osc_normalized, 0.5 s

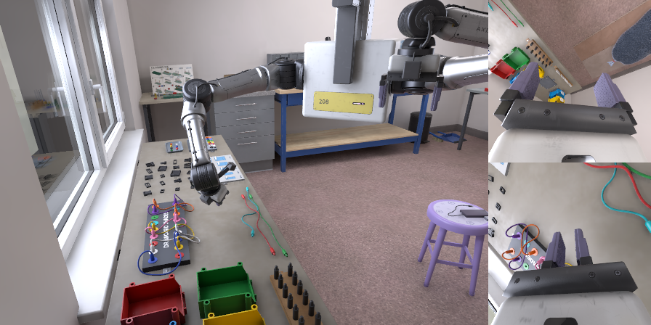R 443 -328 112, -59 -22 -78, -1 96 -27, 20. L 430 221 482, 0 0 -100, 0 100 0, 94. Base. Camera 1225 250 634, -80 -47 -37, -49 87 -4

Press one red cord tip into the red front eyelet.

[-0.557, 0.105, -0.007, 0.099, 0.386, 0.394, 0.58, 0.000, 0.000, 0.000, 0.000, 0.000, 0.000, -1.00, 0.000, 0.000, 0.000]
